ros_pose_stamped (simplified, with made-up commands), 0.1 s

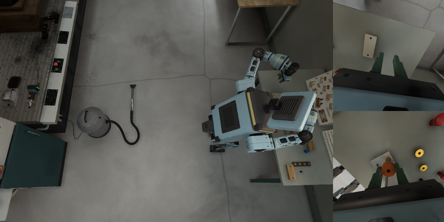R 525 67 87, 0 0 -100, 97 -26 0, 34. L 442 368 168, 0 0 -100, 1 100 0, 27. Base. Camera -640 -495 1793, -1 35 -94, 100 -4 -2
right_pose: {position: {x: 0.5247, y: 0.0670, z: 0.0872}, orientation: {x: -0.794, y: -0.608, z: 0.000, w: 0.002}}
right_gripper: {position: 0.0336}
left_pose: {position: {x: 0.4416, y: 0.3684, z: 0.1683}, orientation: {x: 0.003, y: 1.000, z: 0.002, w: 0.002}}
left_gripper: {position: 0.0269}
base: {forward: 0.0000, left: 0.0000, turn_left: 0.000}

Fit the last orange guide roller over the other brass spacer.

right_pose: {position: {x: 0.5250, y: 0.0674, z: 0.0837}, orientation: {x: -0.794, y: -0.608, z: 0.000, w: 0.002}}
right_gripper: {position: 0.0237}
left_pose: {position: {x: 0.4417, y: 0.3684, z: 0.1682}, orientation: {x: 0.003, y: 1.000, z: 0.002, w: 0.002}}
base: {forward: 0.0002, left: -0.0001, turn_left: 0.000}
